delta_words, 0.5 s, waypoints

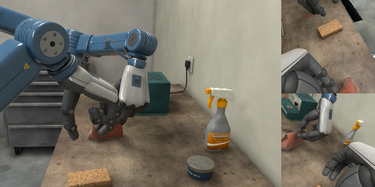R -125 309 656, -10 99 10, 79 2 61, 50, tips 22 30 176, 34 102 178, 9 102 178, -14 57 93, -30 55 85. L -82 373 911, -39 85 35, -20 -45 87, 0, tips 21 -48 176, 34 -68 177, 9 -69 177, -15 -61 79, -31 -59 72. Camera 469, 1 30 95, 100 -4 0

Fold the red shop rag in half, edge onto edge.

R right 0 close 1t500500500m500500500r500500500l500500500 L left 9 down 43 near 55 tipaway 9 ccw 5 tipright 7t502486496i498506498m500505497r500500500l501500500
